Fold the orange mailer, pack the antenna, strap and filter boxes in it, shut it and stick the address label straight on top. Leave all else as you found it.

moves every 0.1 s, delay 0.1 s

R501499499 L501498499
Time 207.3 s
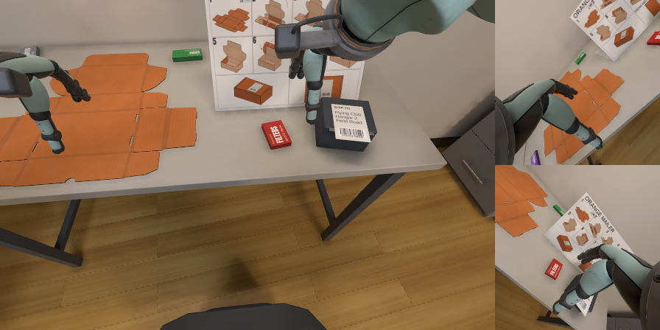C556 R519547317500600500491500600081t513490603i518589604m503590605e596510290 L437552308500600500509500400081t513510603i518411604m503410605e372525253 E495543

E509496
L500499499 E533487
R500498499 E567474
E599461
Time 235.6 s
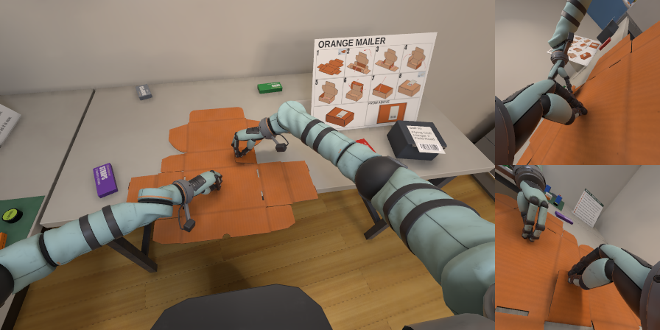C553 R493633362473596488405475519000t512535604i518542605m503540605e570584306 L478638337530589533440545434000t509458600i516464603m506454606e394593263 E492549

R507490467506500499500 L499505500499499500500t502505502i504496502m498504499
R506493467505505501500 L492492501495497498500t502504501
R505497466503510503500 L483479502492496495500
R504497465503512504500 L474479507491494491500
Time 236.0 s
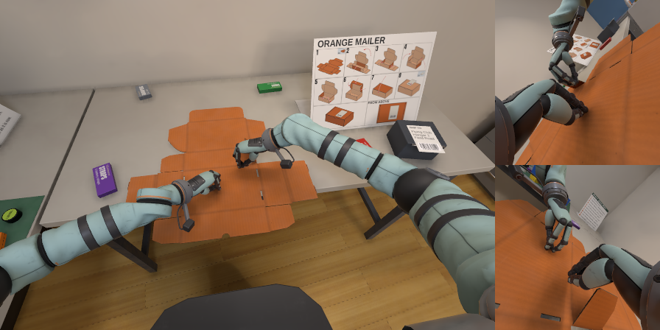C553 R495630348473596499406474521000t512535604i518542605m503541605e586586298 L475635336532590530443543430000t510460601i519461604m503455607e390589263 E492549

R504496463503512504500 L467489511491493489500
R502496463503512504500 L465494514491492488500
R498498465503512504500 L464495516491492488500
R491500466504511504500 L463497517491492488500
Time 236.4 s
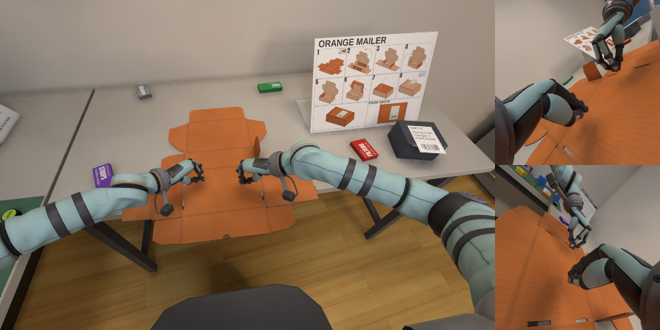C553 R497629334469595508412469535000t512535604i518542605m503541605e595590289 L464631341542588523456542420000t510461601i520461605m503456607e385581263 E492549

R486501468504512504500 L463498517491492488500i500499500
R482501469504512504500 L463497517492492488500
R479502469504512504500 L463497517492492488500
R481504473504511503500 L463497516491492488500
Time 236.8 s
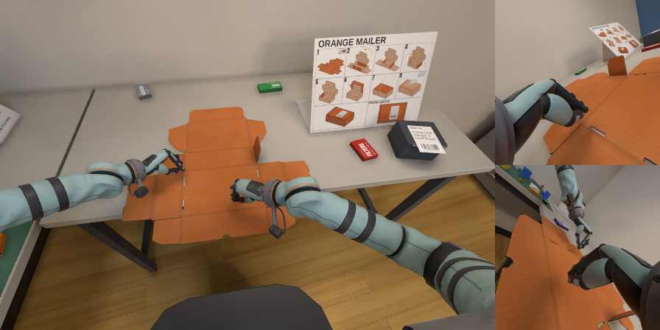C553 R491630321466592519421461548000t512535604i518542605m503541605e590606270 L448630348556581517474537411000t509462601i519462604m503456606e381567268 E492549

R486508480504508502500 L463496516491492488500
R492513488502505501500 L464497516491492488500
R497517495 L467499516491493488500
R500516500 L474503513491496489500
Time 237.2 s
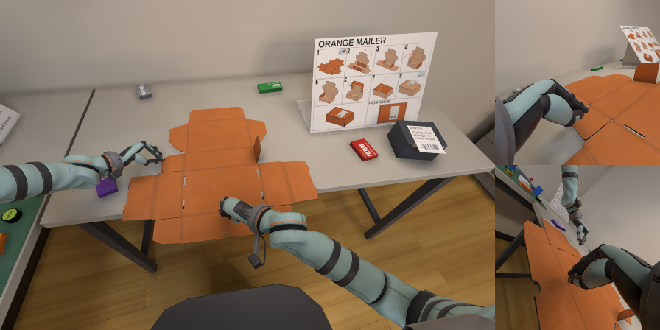C553 R485635312466590527430456556000t512535604i518542605m503541605e580616252 L430629357570570514493526404000t509462601i519462604m503456606e385557278 E492549

R501513501 L484509509490499490500m500503499
R501510502t501508497i500495498m500498499 L495516505490504490500
R501509502t501511496i499492497m500497499 L503519501491507491500
R501505501t500502499i500498499m500499500 L505511499494505495500
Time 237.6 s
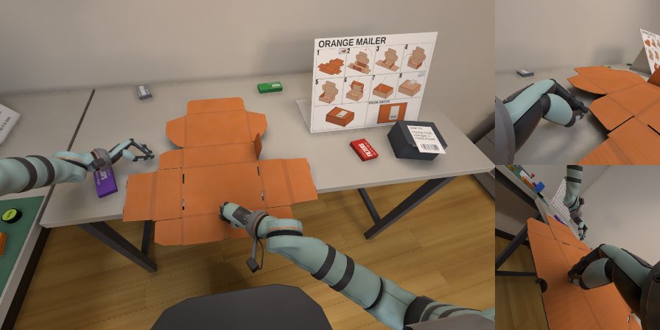C553 R484640313466590527430456556000t512536604i519542605m503540604e579616252 L424634360581559502494513401000t509462601i519462604m503457607e396566284 E492549

Rm501500500 L503503499498501498500
hold
hold
L500498499
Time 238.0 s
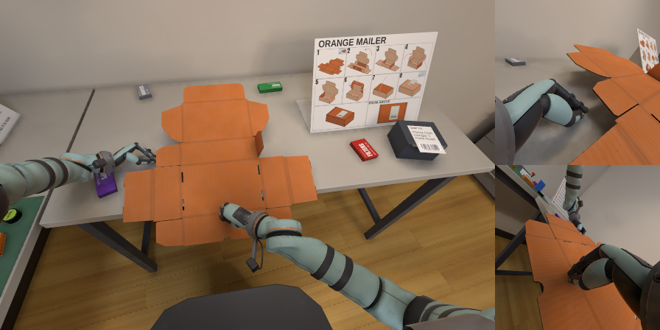C553 R484641313466590527430456556000t512535604i519542605m504540604e579616251 L425636360583556498491509401000t509462601i519462604m503457607e398568284 E492549

Rm499500500 L502498499
L510499500
L518499501
L522499502
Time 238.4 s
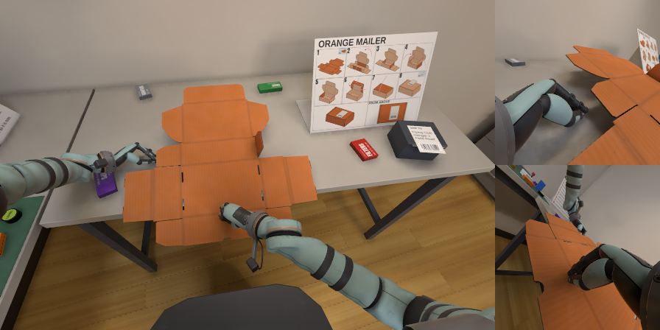C553 R484641313466590527430456556000t512535604i519542605m503540604e580616252 L427637360583556498492509401000t509462601i519462604m503457607e398568285 E492549

R501498500 L521499502
R501493500 L513499501
R501487499 L503499501
R500485498 L499499501i501500500
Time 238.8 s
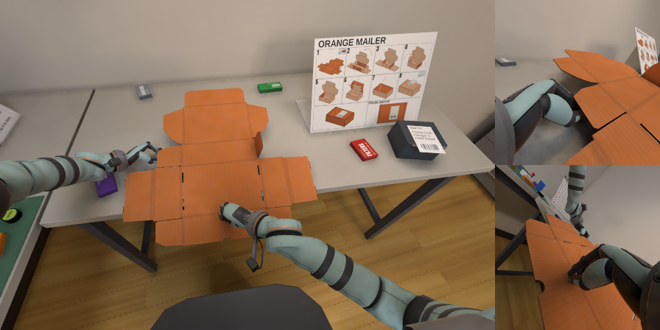C553 R484640313466590527430456556000t512535604i519542605m503541604e579616252 L434637361583556498492509401000t509462601i519462604m503457606e399567286 E492549

R500484500500499500500t501512496i498492497m501497499 L499499501i500498501
R499483508500496499500t503522489i498485493m501493496
R498484518500493497500t504528485i497481490m501491495 L500499500
R498489522499489496500i498480490
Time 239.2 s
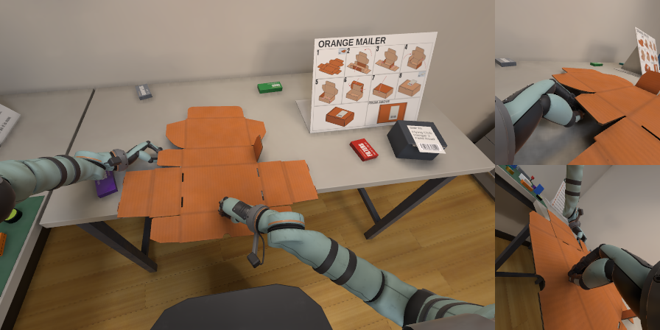C553 R484633316466590526427457553000t511538603i517541605m503540604e581614261 L434637362583556498492509401000t509462601i519461604m503457606e400568286 E492549

R499495522498485495500
R499497523498484494500
R499497523498484494500t503513493i499491495m500495497
R499497522497485494500t502506497i500497499m500498499
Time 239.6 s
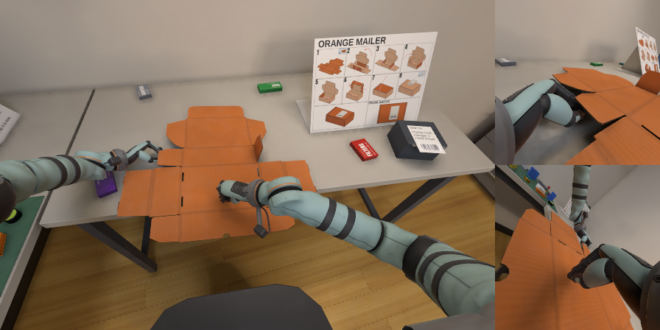C553 R483632324469593518415464539000t511540602i518538604m503541605e584604279 L434637362583556498492509401000t510462601i519461605m503458606e400568286 E492549

R499497522497485494500t502501499i501500500m500499500e494462543
R498497523498484494500t501498500i502502501m500500501
R498497523498484494500t501498500 Lt501500500m500501499
R498497522498485494500
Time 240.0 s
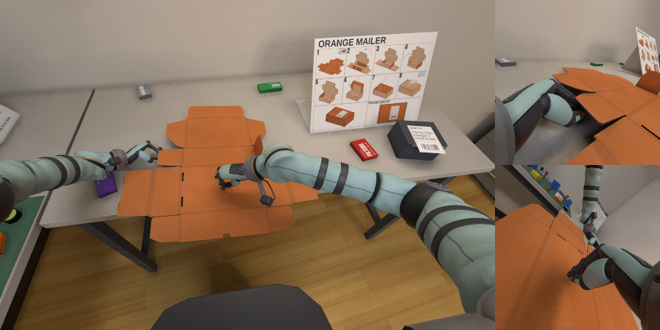C553 R483631334474596508405473519000t510538602i519540605m503542606e582587298 L434637362583556498492509401000t510462601i519461605m503458606e400568286 E492549

R498498520498486495500i501500500m500500499
R498501515498488496500
R499505510499492497500 Lt501501500
R500510504500496498500
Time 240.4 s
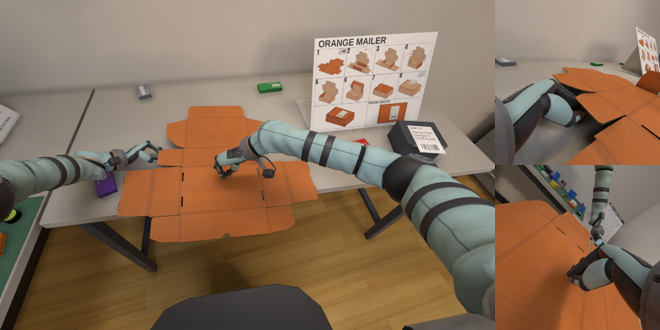C553 R482632343481598500402481499000t511537602i520540605m503542605e574581306 L434637362583556498492509401000t510462601i519461605m503457606e400567286 E492549

R500513500
R500515499500500500500
R501514499
R501509499m500499500
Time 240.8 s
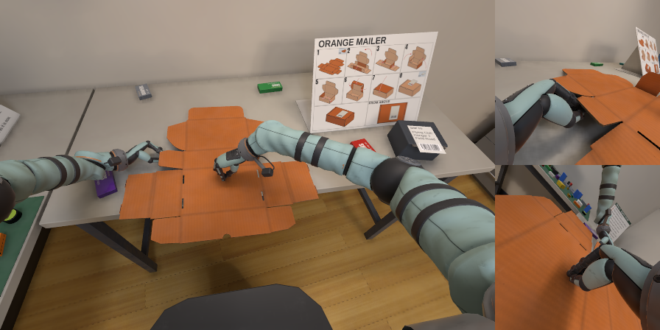C553 R482637344483598499402483496000t511537602i520540605m503542605e570583305 L434637362583556498492509401000t510463601i519461605m503457606e400568286 E492549

Rt501505499i499497499m501498500
Rt502515493i497490495m501494498
Rt504525487i497483491m501491496
Rt504523487m501491496
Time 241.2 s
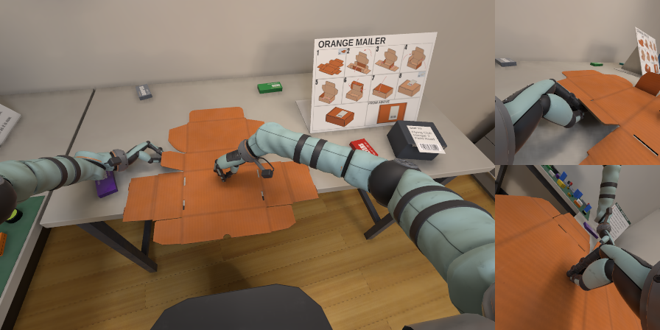C553 R482638345482598500402482496000t511539602i520539604m503541604e569584306 L434637362583556498492509401000t510463601i519461605m503457606e400568286 E492549

Ri496487493
Rt505516490i499487492 L506492500503504504500
Rt504517491i499488493 L513483500506509507500
L518480500508512508500t501500501
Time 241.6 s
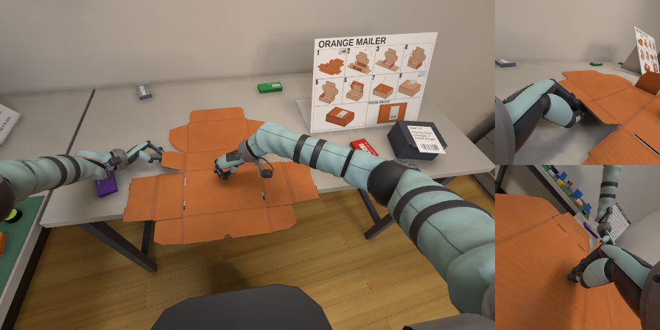C553 R482638345482598500402482496000t512545599i517534602m505539603e569584305 L435636362581558497489511401000t510463601i519461605m503457606e400566287 E492549

Rt504517490 L520482500509513508500
Rt503515491i499490494m499495498 L520485500508513508500i499500500
Rt502509496i500495496m499500501 L520488501508513508500
Rt501501501i501500498m498503503 L519492501508513508500i500501500
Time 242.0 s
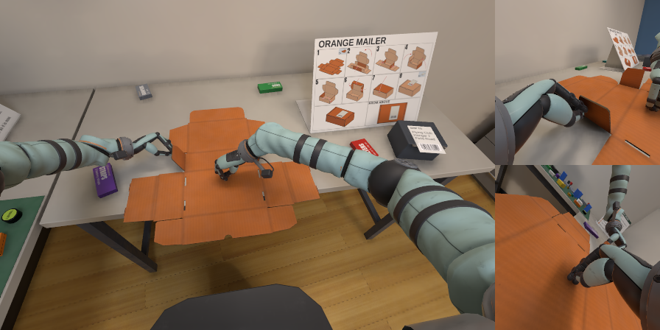C553 R482638345482598499402482496000t511545600i517534602m504535601e569584305 L442629362573568491469520407000t510462601i519461605m503457606e401559289 E492549

Rt501493505i502506500m499506504 L519496501508512509500i501500500
Rt501492505i503506502m498506505 L519498502507512509500
Rt501494502i501503501m499505504 L518501502507513509500
Rt501491503i500502502m499506504 L517503502508512509500
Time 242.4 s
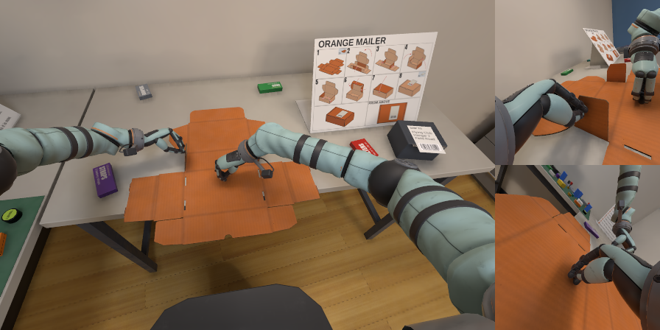C553 R482638345482598499402482496000t511547602i519539602m503535601e569584306 L449628363561578487450525417000t510462601i519462604m503457606e406557293 E492549

Rt500489503i500503502 L516504501509512509500
Rt504517488i498486493m500498499 L514506501509512508500
Rt503514491i498488495m500499500 L514508501509512507500
Rt504512492 L513509500509512507500
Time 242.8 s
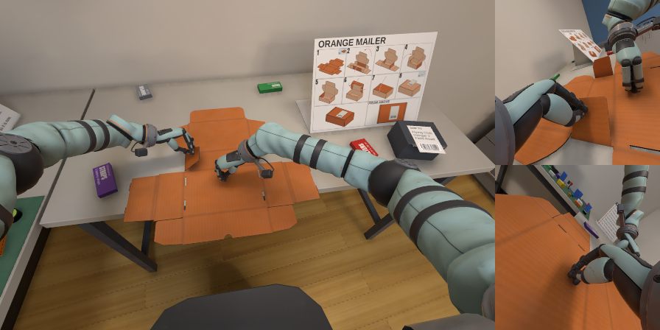C553 R482638344482598499402482496000t511547601i518538602m503535601e569584306 L456631364548587487432527432000t510462602i519461605m503457606e414559296 E492549

Rt505513491i499488494m501499499 L512509500509512508500
Rt505512493i499489495m501500500 L511506493508512508500
Rt505516490i499487493m500499500 L510501484508511507500
L506495474508510507500
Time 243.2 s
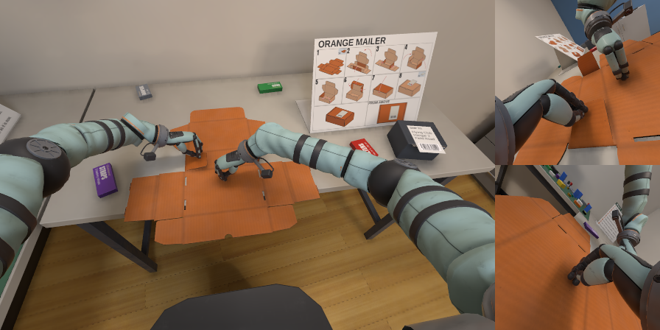C553 R482638344482598499402482496000t512547600i517536602m504533600e569584306 L460635363535593492418527450000t510462602i519461605m503457606e419561297 E492549

R502506499t503512493i499491494m499502501 L501489466508508508500
Rt502505499i500496497m499505502 L498488462509507508500
Rt501497503i501502499m499508503 L497489460511507508500i499500500
Rt501491505i501505500m498509504 L498491459512506508500
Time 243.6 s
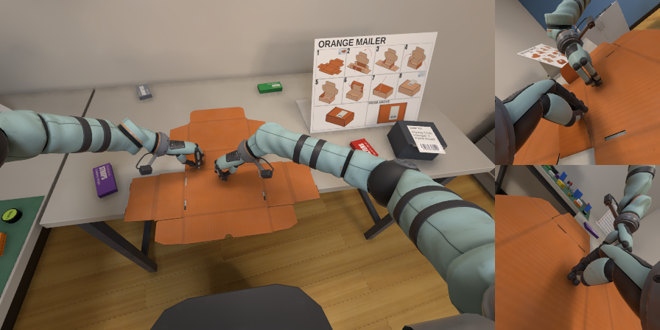C553 R482638345482598499402482496000t511548600i518535602m504534600e569584306 L461632350523597501409522464000t510462601i519461605m503457606e406546295 E492549

Rt500490504i501506501 L498493458513506508500
Rt500493503i500503501m499505503 L500495458514507507500
Rt502503498i499495499m500501502 L503497459514507507500
R501505499t503513491i498488496m500497500 L508499460515506507500t501501500
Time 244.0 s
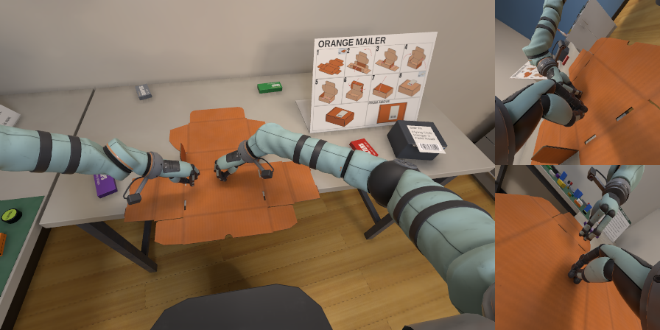C553 R482639344482598499402482496000t512549601i518538600m503537600e569584305 L460629333513597520404517478000t510462602i518460605m503457606e392540286 E492549

Rt504515489i498488495m500497499 L514500461515505506500i500501500
Ri498489495 L520502462516505505500
Rt505509494i499491496m500499500 L524504464516505505500m501502499
Rt505511493i499490495m500498500 L527504465516505504500
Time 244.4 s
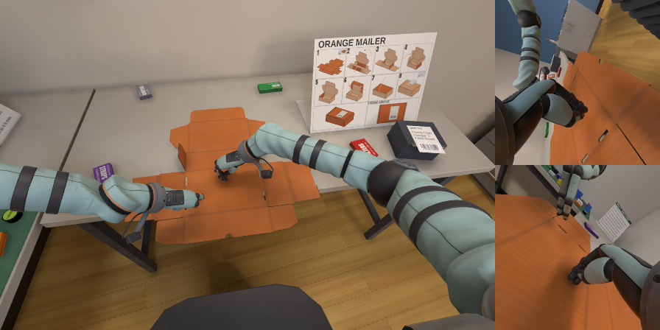C553 R482638345482598499402482496000t510552598i517534601m504535600e569584306 L465630316506591542401512489000t510463601i518461604m503457606e385546280 E492549

Rt506512492i499490495 L527504465516504504500
Rt505511493 L518502476511502503500
Rt504508496i500493495m500500501
Rt503501500i500497497m500502501 L501499500501501500500
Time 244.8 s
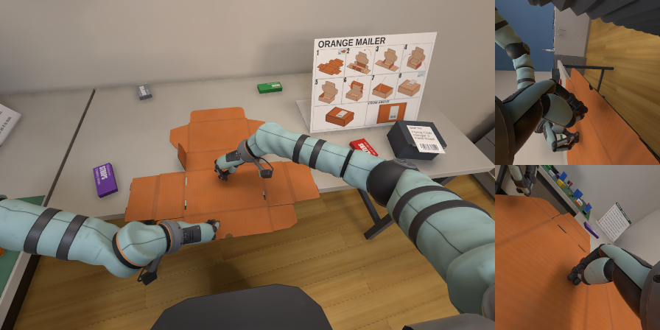C553 R482638345482598499402482496000t510551598i517534602m504534601e568584306 L475631303504580560400507496000t510463601i518461604m504457606e387560279 E492549

R502507500t502495504i502501499m499505502
Rt501489505i503506501m499507503 Li501499500
Rt501488505m498508504 L501500500t501500500
Ri502506502
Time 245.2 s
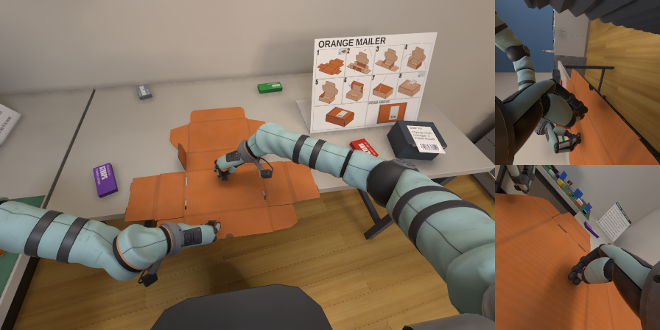C553 R482639345482598499402482496000t511550600i518534600m504535600e569584306 L475631303504579561400508497000t510463601i518461604m504457606e387560279 E492549

Rt500492504i502504502m499506504 L505500494502500501500t500500499
Rt502503500i500497500m499502503 L514504481508502503500
Rt503512493i499491497m500499501 L518510475513503504500
Rt504513490m500498500 L513519480511503503500m500502499
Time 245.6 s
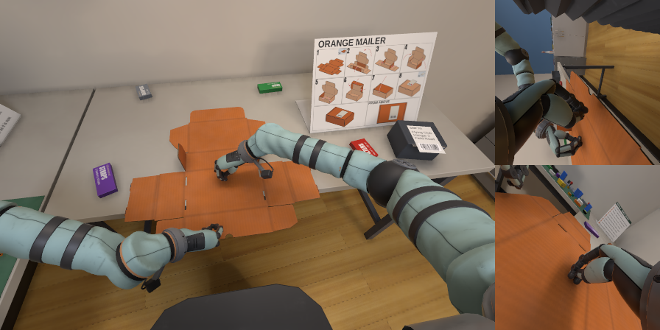C553 R482639345482598499402482496000t512550600i518535599m504535599e569584306 L478632299503576565400505499000t509464601i519463604m504457606e388565278 E492549

L507528488508503502500
Rt505509493i499491495m500498500 L504533494507503502500t501500501m500502499
R502506500i500491496 L502528501505502502500e509518495
L501513513e507502505
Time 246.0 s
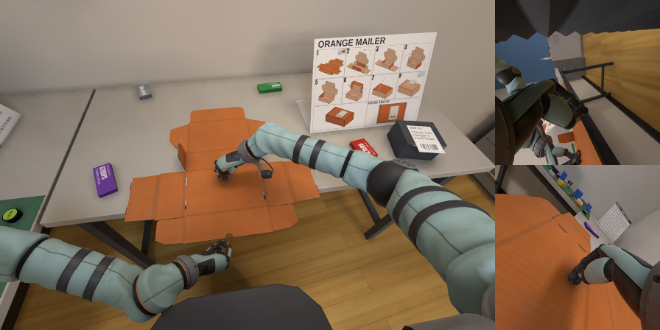C553 R482639345482598499402482496000t510553597i516532599m504534600e568584306 L482643294504566575400501504000t509464601i519463604m504458606e393580274 E492549

R503507499i499492497 L501498521e503490510
Rt505509495i500493496 L501484520e501484512
Rt503502499i501498498m500502501 L501474516499500500500e499478514
R502508498t502494503i501503501m499504502 L501469514497500500500
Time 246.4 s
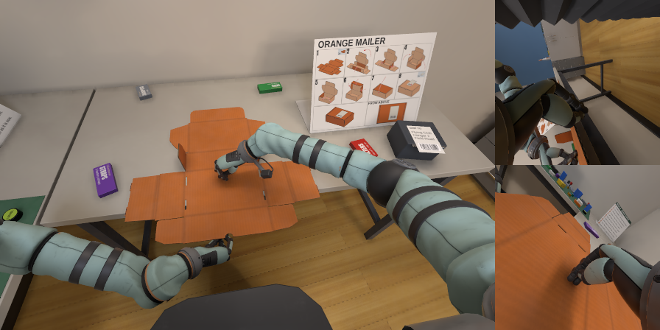C553 R482639345482598499402482496000t510552597i517532600m504534600e568584306 L482644301504565576400500504000t510464601i519463604m504458606e394578277 E492549

Rt501487507i503508504m499507504 L501467517493500500500t500497499i500499500m500503498
Rt501487507i503509504 L500469520487501500500t502486494i499507497m500507496
R503508497t500487507i503509503m498508504 L498473522483502499500t504476488i498513493m501510494
L497478524483504496500t505475487i497513493m501510494
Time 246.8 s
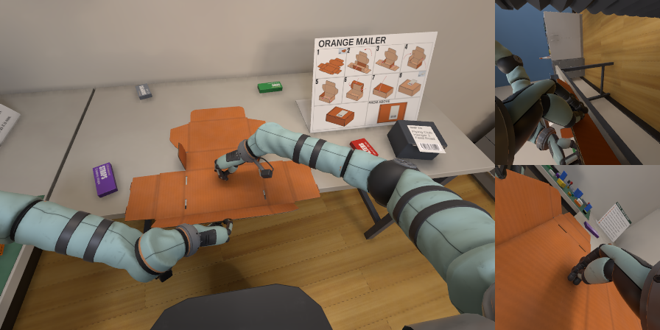C553 R482638345482598499402482496000t511551599i517533600m504534600e569584306 L482632307504573568400501505000t510462601i519464603m503458605e394563284 E492549

Rt499487505i503508502 L496484527483504494500t505478488i497510494
R501508497t499485505i503508503m498507504 L495490530482503494500t505481489i499511493
Rt500492503i502503502m499504503 L495496532482501495500t505482490
R501508496t502505497i499494499m499500502 L495503533483499495500
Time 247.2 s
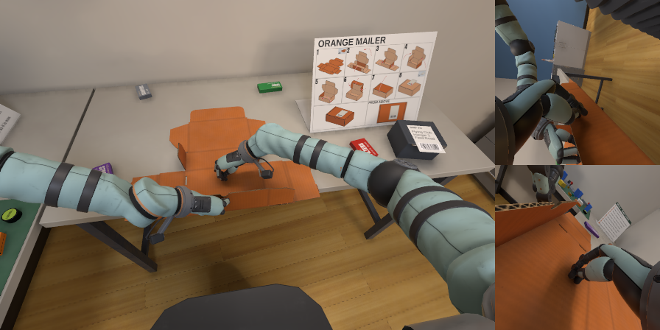C553 R482639345482598500402482496000t511551600i518536599m503536599e569584306 L481626317513588546401510509000t510456599i517467602m501459605e395545288 E492549

Rt504512491i499490497m500498501 L496501525487496495500t505484492i500509494m503509495
Ri500490497m500498501 L496486502497494497500t503491497i500504497m503507497
L495476482506493498500t502499501i501499499m502504498
Ri500492497 L491478473509493497500t501506504i503495502m502502499
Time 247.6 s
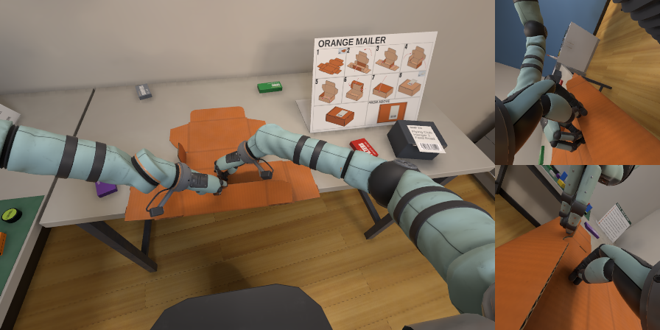C553 R482639344482598499402482496000t509552598i516532599m504534599e569584305 L479625324517593532402517502000t510455600i516466602m502458606e397540290 E492549

L485484468510492495500t499507503
Ri500492496 L478492464511492495500i503496502e456532451
Rt506512492i499492496m500499500 L472497464511491495500i502497502e460533443
Rt504507496i500495497m500501501 L469501467510491495500t497507502e465530437
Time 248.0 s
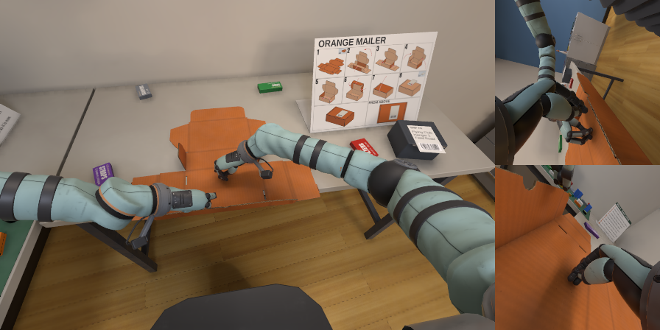C553 R482638344482598499402482496000t510551598i516532600m504534600e569584306 L473618311518586548403523494000t512456601i519463603m503456606e380549274 E492549

Rt503500501i501500499m499503502 L466505472509492495500e471524434
Rt502493505i502505501m499506503 L462508479507492496500t497506501i502498501
Rt500488507i503508503m499507505 L459511484505493497500
Rm499507505 L459512486505493497500t496506501
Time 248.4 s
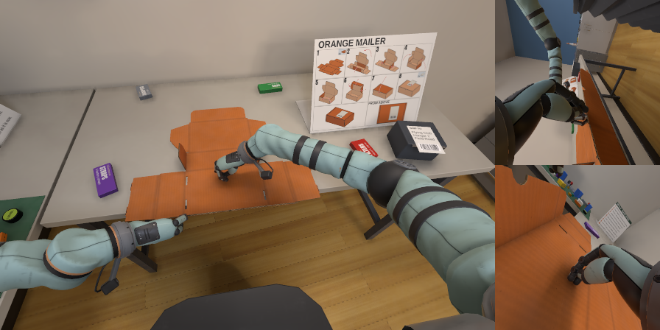C553 R482639344483598499402482496000t511550599i517532598m504534599e569584306 L458620300517578560406532485000t512456601i520462604m503457606e368559247 E492549

Rt500491503i502505503m499505504 L465510488504494498500
Rt501497501i500501501m499503503 L480506493
Rt502501499i500498501m500502503
Rt504514490i499490496m500498500 Lm500502499
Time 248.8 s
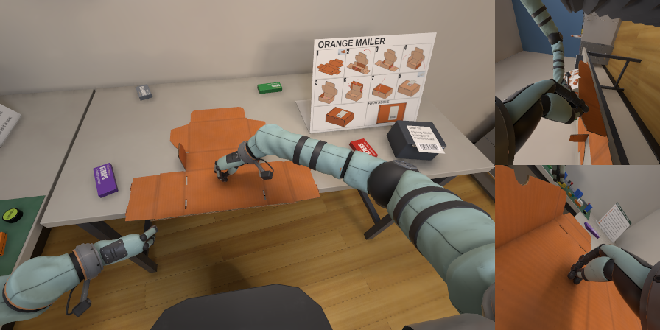C553 R482639345482598500402482496000t511550600i518535599m504535600e569585306 L443624296514574565409535480000t512457601i521462604m503457606e365564224 E492549

Ri499491497m500498500
Rt504512491 L501498500
Rt505509494m500499501 Li502498501
Rt506510492i499492496m500498500
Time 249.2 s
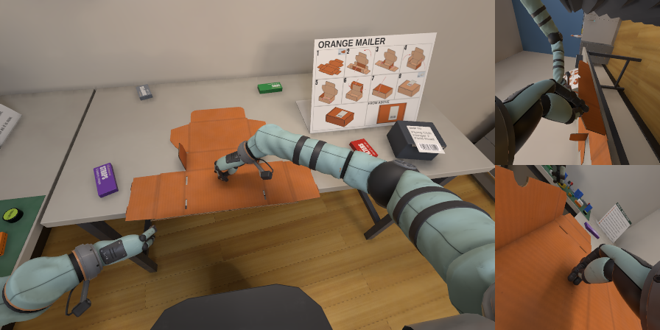C553 R482639344482598499402482496000t510553598i516532600m504534600e569584306 L443624296514574566409535480000t512458601i521462604m503458606e365564224 E492549

L502507505501499501500
Rt506511493 L503520512502499502500i500499500
Rt504507496i500495498m500500501 L502524519500500501500
Rt503500500i501500501m499503502 L501519523497501498500
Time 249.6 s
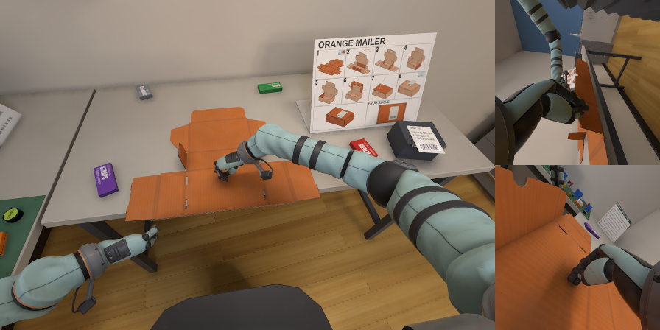C553 R482639344482598499402482496000t510552597i517531600m504534600e569584306 L443628298513573567408535480000t512458601i522460605m503458606e367569225 E492549

Rt502493503i501506504m499506503 L499510528493502496500
Rt501486505i502510505m499508504 L497501532489503495500
Rt501485505i502512505 L500495531486503495500
Rt500487505i502510504m498508504 L504492527484503496500i500500501
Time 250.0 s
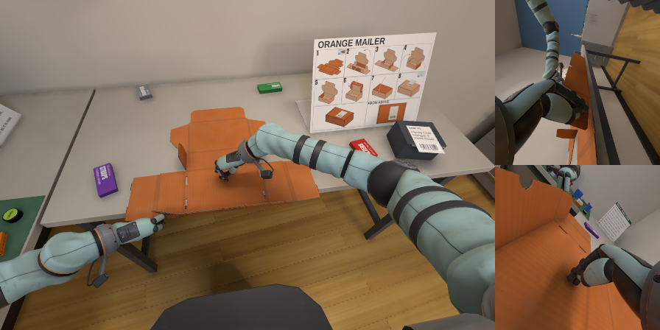C553 R482638345482598499402482496000t511549598i517533602m504533600e569584306 L443633311520580557410538479000t512458601i522460604m503458606e369572238 E492549

Ri503509503 L508491523483502498500
Rt499489506i503509502 L512491520482502500500t496504501
Rt499489507m498509505 L515491517482503502500i499501500e513465551
Rt499488507i504509501m498509504 L518491515483504505500t496504501e519464551
